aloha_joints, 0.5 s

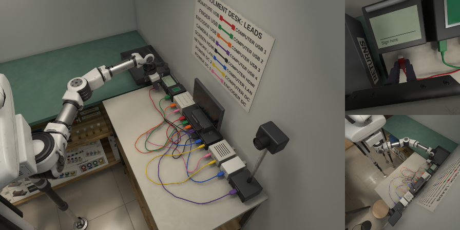R joints -63 94 88 57 -93 -83 6, 830 374 33, 18 0 -98, 0 -100 0, 16. Torso joints 540. Base. Camera 444 -601 976, 30 59 -75, 89 -45 1
[-1.092, 1.645, 1.543, 0.990, -1.630, -1.456, 0.097, 0.14, 0.540, 0.000, 0.000, 0.000]

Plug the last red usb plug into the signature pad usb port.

[-1.079, 1.643, 1.541, 0.985, -1.627, -1.457, 0.091, 0.00, 0.540, 0.000, 0.000, 0.000]
